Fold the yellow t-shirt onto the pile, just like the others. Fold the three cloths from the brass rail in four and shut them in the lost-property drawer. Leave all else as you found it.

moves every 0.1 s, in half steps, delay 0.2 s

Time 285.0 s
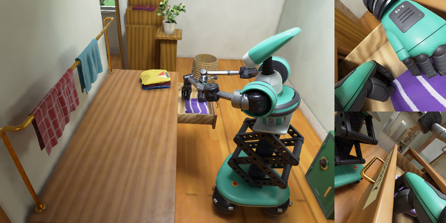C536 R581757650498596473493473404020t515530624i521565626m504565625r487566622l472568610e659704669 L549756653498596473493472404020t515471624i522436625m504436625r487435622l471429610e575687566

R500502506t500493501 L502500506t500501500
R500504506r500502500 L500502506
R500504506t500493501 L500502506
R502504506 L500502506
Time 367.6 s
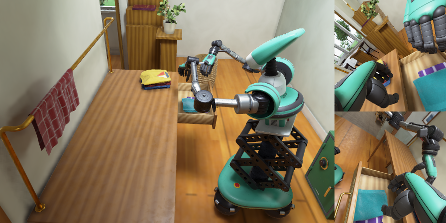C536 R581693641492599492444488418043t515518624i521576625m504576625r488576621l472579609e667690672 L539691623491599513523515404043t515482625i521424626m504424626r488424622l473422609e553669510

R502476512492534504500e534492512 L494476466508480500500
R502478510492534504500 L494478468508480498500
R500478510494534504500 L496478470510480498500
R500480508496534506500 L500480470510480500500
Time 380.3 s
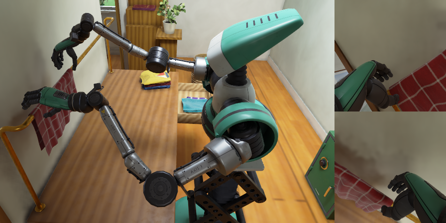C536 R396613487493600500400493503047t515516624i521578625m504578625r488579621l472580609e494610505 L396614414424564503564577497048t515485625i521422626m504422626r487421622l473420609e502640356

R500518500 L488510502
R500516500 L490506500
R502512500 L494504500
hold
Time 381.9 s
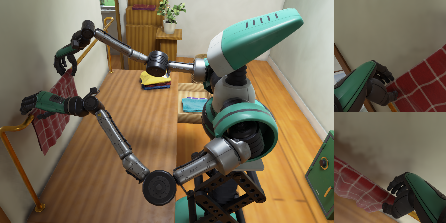C536 R396618487493600500400493503030t515524624i521569625m504568625r488568621l472568609e494614507 L392617414423564503564577497024t515475625i521437626m504434626r488433622l472432609e501640357

Rt500504500i500496500m500495500r500496500l500495500 Lt500495500i500508499m500506500r500506500l500504500
Rt500504500i500496500m500495500r500495500l500495500 Lt500494499i500510498m500506499r500506500l500504500
Rt500504500i500496500m500495500r500495500l500495500 L500502500t500492499i499506498m500506499r500506500l500504500
Rt500505500i500496500m500494499r500495500l501495500 Lt500496499m500507499r500506500l500504500
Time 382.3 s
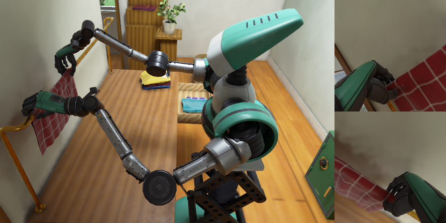C536 R396618487493600500400493503020t515529624i521564625m504563626r488563621l472562609e494614507 L392617414423564503564577497017t515473625i522441627m504441626r487441622l472438609e501640357

Rt500505500i500496500m500493499r500495500l501495500 Lm500507499r500501499l500504500
Rt500507500i500495500m500498499r500494500l500495500 Lt500492498i500507498m500503498r500503499l500506500
Rt500503499i500494500r500493499l500495500 Lt501486497i500509497m501504497l500507500
Ri500493500r500497499l500495500 Lt501481495i499512496m501505497
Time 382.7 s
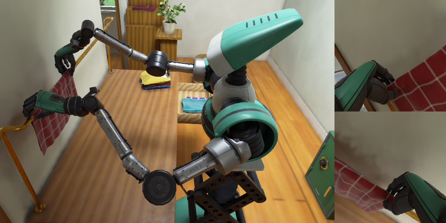C536 R395618487492600500400492503018t515529626i521562626m504562627r487560623l473555609e493614507 L392616414423564503564577497017t515474625i521442627m503442627r487443622l472444609e501640357

Rt500509498i500496499m500496499r501495498l500502500 Lt501480494i499513495m501506497r501504498
Rt501515497i500493497m500495498
Rt501520495i499490496m501494498 Li499513496
Rt501521494 Lr500503499
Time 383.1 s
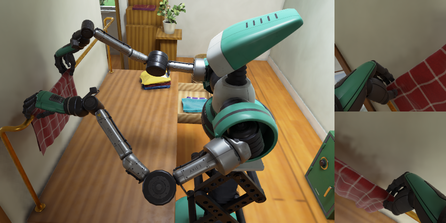C536 R395618487492600500400492503017t515529625i521562627m503562626r487560623l472554609e493614507 L392617414423564503564577497016t515473625i522442627m504442626r487443622l472449609e501640357

Rm501493498
hold
Ri500489496m500493497
hold
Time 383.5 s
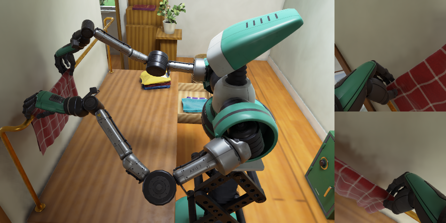C536 R395618487492600500400492503017t515530625i521562626m504562626r487560623l472556609e494614507 L392617414423564503564577497016t515472625i522442627m504442626r487443622l472449609e501640357

hold
hold
hold
hold
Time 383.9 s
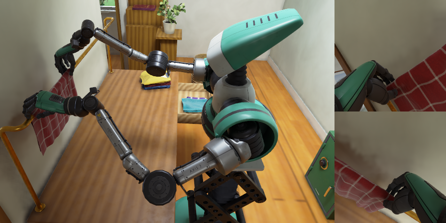C536 R395618487492600500400492503017t515530625i522562626m504562626r487560623l472556609e494614507 L392617414423564503564577497016t515472625i522442627m504442626r487443622l472449609e501640357

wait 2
R504502502 L504502500
R504500502 L506502500
R504496502 L508502500
R504494502 L510500500
R506494500 L512500500m500507497
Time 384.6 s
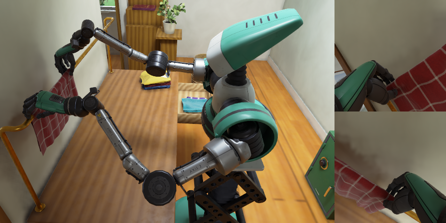C536 R395618487493600500400493503017t515530625i522562626m504562626r487560623l472556609e494614507 L393617414423564503564577497016t515472625i522441627m504441626r487443622l472449609e501641357

R506494500 L514500500
R506492500 L514498500
R506492500 L514496500
R506492500 L514496500
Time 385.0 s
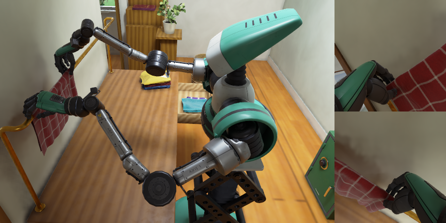C536 R395617487493600500400493503015t515530625i522561626m504561626r488559623l472556609e494613507 L393617414423564503564577497016t515470624i522439628m504439627r487441623l472449609e501641357

Rt501513496i499494498m500497499 L512496502
R500504500t500501500i500499500m500499500 L506502502t501489497i499514495m500507497
R496504500t500502500 Lt501498500i499509497m500503499
R498502500t501503499i500497499m500497499 L498508500t500497500i499509497
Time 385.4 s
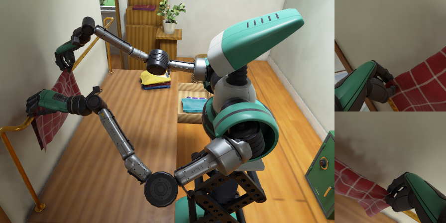C536 R397615487492600500400492503000t515542622i521556624m504559625r488556621l472556609e494612506 L396615414423564503564577497001t515460622i521444627m504444625r487446621l472449609e502641356

R500500500t501505498i500496499m500497499l500499500 L500506500t500495499i499509497m500503499
R500498500t501506498i499495499m500496499r500499500 L500506500t500493498i499510497m500504499r500501500l500501500
Rt501507498 L500504500t501492497i499511496m500505498
R500496500t501508497i499494498m500496499 L502504500t501492497i499512496l501502500
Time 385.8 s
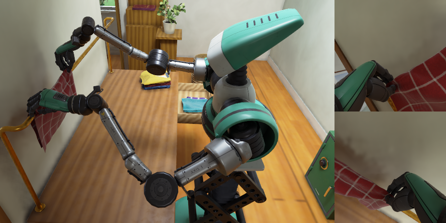C536 R396615487493600500400493503000t515542623i521556624m504558625r488555621l472555609e494612506 L396615414423564503564577497001t516460623i521445626m504445625r487446621l472449609e502641356

R500496500t501509497m500496499r500499500l500499500 L502504500t500491497r500501500e502494494
R500494500i500494498 L502502500
R500492500 L504498498
R500490500t501509496m500496498r500499499l500499500 L506496498m501503499r500501500
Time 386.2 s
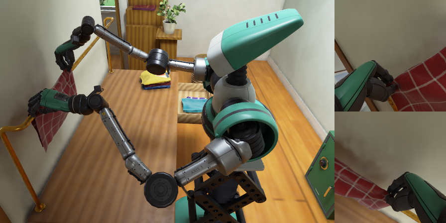C536 R396614487493600500400493503000t515542623i520555625m504557625r488554621l472554609e494611506 L397615414423564503564577497000t516460623i521446626m504447624r487447621l473451609e502640355

R500488500i500493498 L508492500
R502484500 L512490500
R502484500t501509497 L514488500m500503499r500501500
R502488500
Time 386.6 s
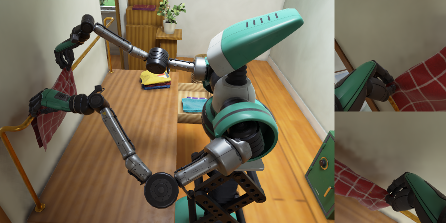C536 R396612487493600500400493503000t515543623i521555625m504555624r488553620l472553609e494609505 L398614414423564503564577497000t516460623i521447626m504447624r487448621l473451609e502640354

Rr500501501 Li500511496
Lr500501500
Lt500490497
Rr500499500
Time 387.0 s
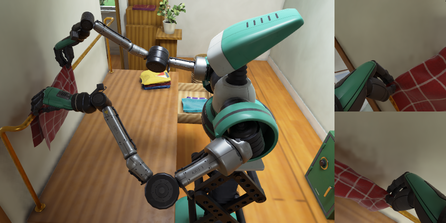C536 R396610488493600500400493503000t515543623i521555625m504554624r488554621l472553609e494608505 L399613414423564503564577497000t517461623i521447626m504448625r487449621l473451609e502639354

Lr500501500
Lm500503499
hold
Rr500499500 Lr500501500
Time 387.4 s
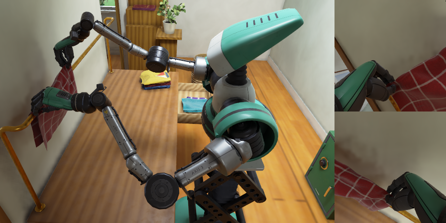C536 R396610488493600500400493503000t515543623i521555625m504554624r488553621l472553609e494608505 L399613414423564503564577497000t517460623i522447626m504448625r487450621l473451609e502639354

Lt500489496
hold
Lr501501500
Rr500499500
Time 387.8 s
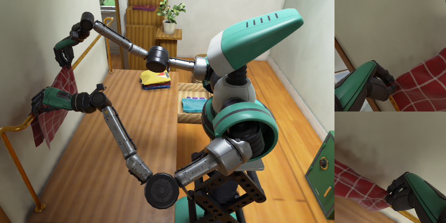C536 R396610488493600500400493503000t515543623i521555625m504554624r488552621l472553609e494608505 L399613414423564503564577497000t517461623i522447626m504449625r487451621l473451609e502639354

hold
hold
hold
Rr500499500
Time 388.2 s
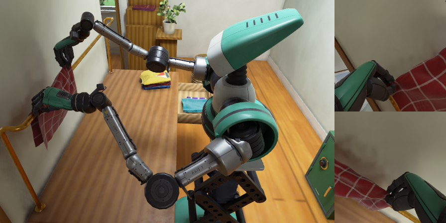C536 R396610488493600500400493503000t515543623i521555625m504554624r488551621l472553609e494608505 L399613414423564503564577497000t517460623i522447626m504449625r488452621l473451609e502639354

hold
hold
hold
R508494500500500504500t502517493i499489496m501496499r500498499 L500488500500500494500t501482493i498515494m500505498r500501499
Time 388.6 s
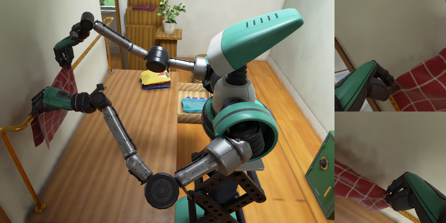C536 R396610488493600500400493503000t515543623i521555625m504554624r488551621l472553609e494608505 L399613414423564503564577497000t517461623i522447626m504449625r488452621l473451609e502639354

R518490500500500508500t503523489i499486494m501494498r500497499 L502478498500500488500t502476489i497519492m501507497r500502499
R528484502500500512500t503523488i498485493l500499500 L504464498500500482500t502475488
R536478501500500514500t503523488i498484493m500493497 L508458496500500478500t501474488
R544470501500500516500r500499500 L512452496500500476500i496520491m500506497
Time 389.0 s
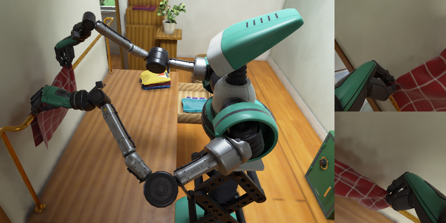C536 R398609487489599500401489503000t516545623i522555625m504554624r488548620l472553609e494613509 L399611414427568503568573497000t517460623i523447626m504451624r488453620l473451609e501636355

R546466499500500518500 L518450496500500476500r500501500
R548460499500500518500e509522536 L528448496500500480500
R548456499500500516500r500499500l500499500 L536448493500498484500
R548454499500500514500 L544450495500500488500
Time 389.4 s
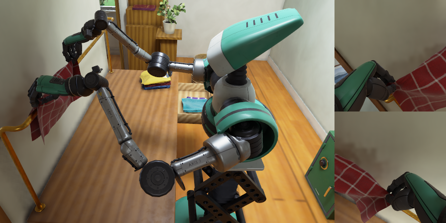C536 R406603487477597501403477503000t515545622i522556625m503553624r488547620l472552609e496620516 L402602413439580503579561497000t517460623i522447626m504451624r488454620l473451609e497626358

R548452499500500514500 L548450497500500488500r500501500
R550456499500500514500r500501500 L552458495498500488500e500466496
R552462499500500512500 L552464495498500488500e502468494
R554470497500500508500 L552470493500500490500
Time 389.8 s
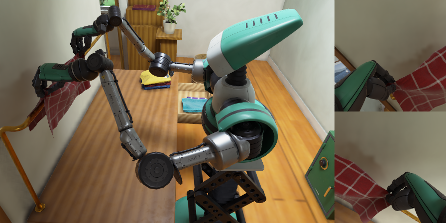C536 R416594487466594501406466503000t515545622i522556625m503553624r488546620l472551609e497622521 L412592412447585503585553497000t516460623i521447626m504451624r488455620l473451609e496620358

R554476497500500506500r500499500 L554472495500500492500r500501500
R556478497500500506500 L556476495500500494500
R560480497500500506500 L558478495500500494500
R560484497500500504500r500501500 L558482495500500494500
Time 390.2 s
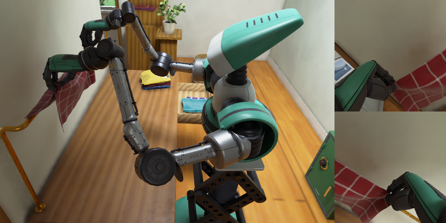C536 R427588487460592501409460503000t515545622i522556625m503553624r488547620l472551609e498623524 L423586411452588502588548496000t516460623i521447626m504451624r488456620l473451609e497616356

R556488497500500502500 L554486497500500494500
R546492497500500502500 L544492497
R534494500500500502500r500499500 L532494498500500496500
R518498500 L518498498
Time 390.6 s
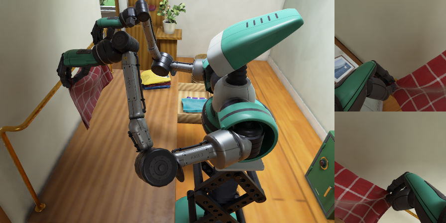C536 R438585486457590501410457503000t515545622i522556625m503553624r488547620l472551609e499623526 L434583410455589502589545496000t516460623i521447626m504451624r488456620l473451609e498615355

hold
Rr500501500 L500500502
hold
hold
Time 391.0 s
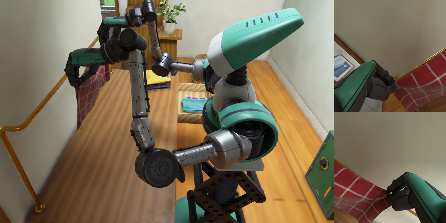C536 R441584486456590502410456503000t515545622i522556625m503553624r488546620l472551609e499624526 L438583410456590502590544496000t516460623i521447626m504451624r488456620l473451609e498614354

Rr500499500
hold
hold
Rr500501500
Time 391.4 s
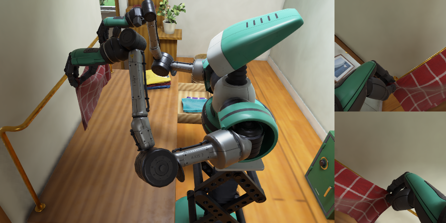C536 R441584486456590502410456503000t515545622i522556625m503553624r488547620l472551609e499624526 L438583410456590502590544496000t516460623i521447626m504451624r488456620l473451609e498614355

hold
hold
Rr500499500
hold
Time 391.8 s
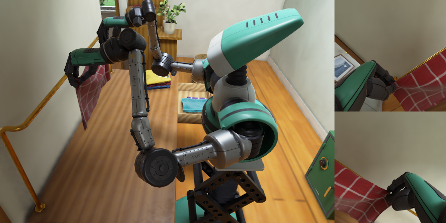C536 R441584486456590502410456503000t515545622i522556625m503553624r488547620l472551609e499624526 L438583410456590502590544496000t516460623i521447626m504451624r488456620l473451609e498614355

hold
Rr500501500
hold
hold
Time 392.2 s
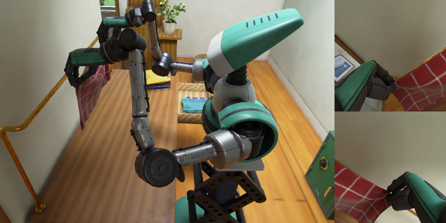C536 R441584486456590502410456503000t515545622i522556625m503553624r488546620l472551609e499624526 L438583410456590502590544496000t516460623i521447626m504451624r488456620l473451609e498614355

Rr500499500
hold
hold
Rr500501500
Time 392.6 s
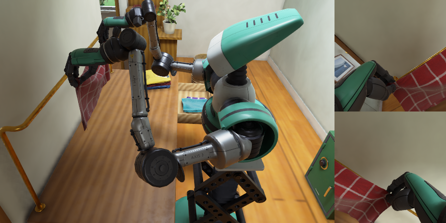C536 R441584486456590502410456503000t515545622i522556625m503553624r488547620l472551609e499624526 L438583410456590502590544496000t516460623i521447626m504451624r488456620l473451609e498614355

hold
hold
Rr500499500
hold
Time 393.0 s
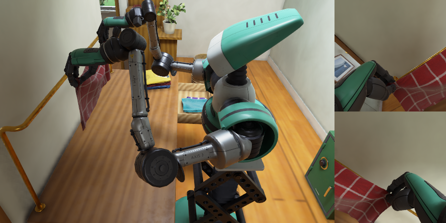C536 R441584486456590502410456503000t515545622i522556625m503553624r488547620l472551609e499624526 L438583410456590502590544496000t516460623i521447626m504451624r488456620l473451609e498614355

hold
Rr500501500 B499498500
B496494498
B492488497
Rr500499500 B489483495
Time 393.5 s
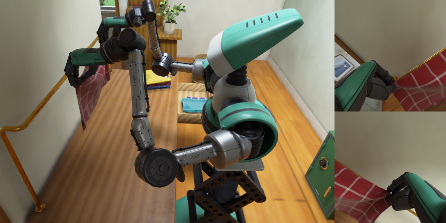C536 R442584486456590502410456503000t515545622i522556625m503553624r488547620l472551609e500624527 L438583410457590502590544496000t516460623i521447626m504451624r488456620l473451609e498614356

B485478494
B482473493
Rr500501500 B479468492
B477465491
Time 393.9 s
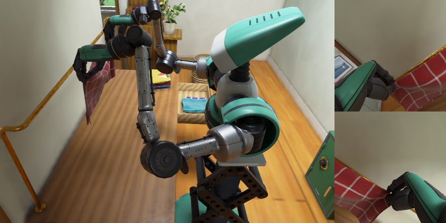C536 R448584497456590502410456505000t515545622i522556625m503553624r488546620l472551609e507624536 L443583421457590503590544495000t516460623i521447626m504451624r488456620l473451609e503614365

B474462489
Rr500499500 B472459489
B471456488
B470455488
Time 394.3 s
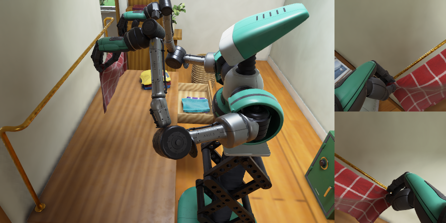C536 R460584516456590504410456507000t515545622i522556625m503553624r488547620l472551609e521624553 L453583440457590504590544492000t516460623i521447626m504451624r488456620l473451609e511614382

Rr500501500 B469454487
B469454487
B469454487
Rr500499500 B470455488
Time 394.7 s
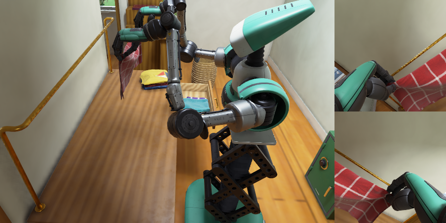C536 R476584538456590505411456511000t515545622i522556625m503553624r488547620l472551609e537624573 L466583463457590506589544489000t516460623i521447626m504451624r488456620l473451609e522614403

B471456489
B473459489
Rr500501500 B475462489
B477465490
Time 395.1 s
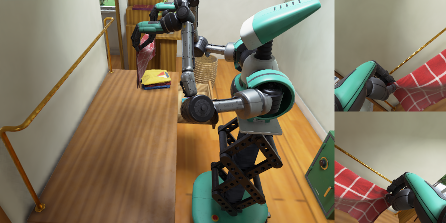C536 R492584559456590506411456514000t515545622i522556625m503553624r488546620l472551609e554624592 L480583484457590507589544486000t516460623i521447626m504451624r488456620l473451609e533614422

B479469492
Rr500499500 B482473493
B485478494
B489483495
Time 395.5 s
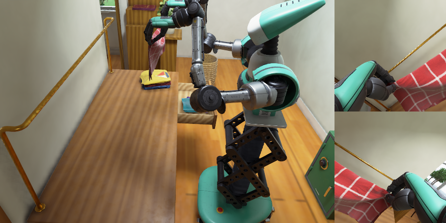C536 R504584574457590507412456516000t515545622i522556625m503553624r488547620l472551609e567624605 L490583500457590508588544484000t516460623i521447626m504451624r488456620l473451609e542614436

Rr500501500 B493489497
B496494498
hold
Rr500499500
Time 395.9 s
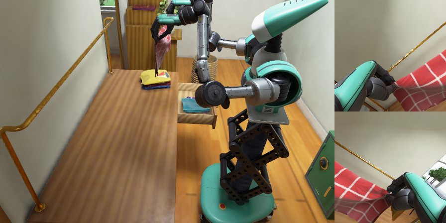C536 R509584580457590508412456517000t515545622i522556625m503553624r488547620l472551609e572624611 L494583506457590508588544483000t516460623i521447626m504451624r488456620l473451609e545614442

hold
hold
Rr500501500
hold
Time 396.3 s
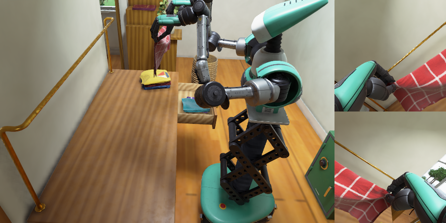C536 R509584579457590508412456517000t515545622i522556625m503553624r488546620l472551609e572624611 L494583505457590509588544483000t516460623i521447626m504451624r488456620l473451609e545614442

hold
Rr500499500
hold
hold
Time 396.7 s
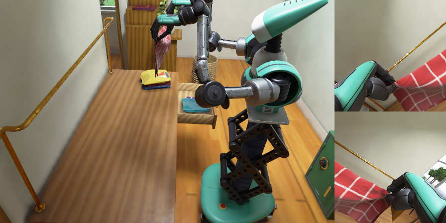C536 R509584580457590508412456517000t515545622i522556625m503553624r488547620l472551609e572624611 L494583505457590509588544483000t516460623i521447626m504451624r488456620l473451609e545614442

Rr500501500
R500506500 L500506500e498512502
R500516500e494520494 L500516500e494524510
R498530500r500499500e490536492 L498530500e490540514
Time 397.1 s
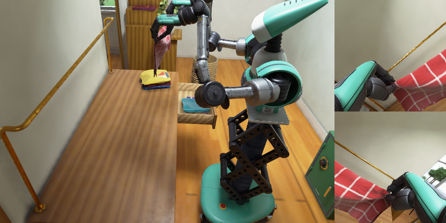C536 R509585580457590508412456517000t515545622i522556625m503553624r488547620l472551609e572624611 L494583505457590509588544483000t516460623i521447626m504451624r488456620l473451609e545615442

R496540500e488546492 L496540500e488550514
R496552500500500498500e488554496 L496552500e488560512
R498552502r500501500e488554496 L498552502e486560510
R500550500e486554498 L500550502500500498500e486556510
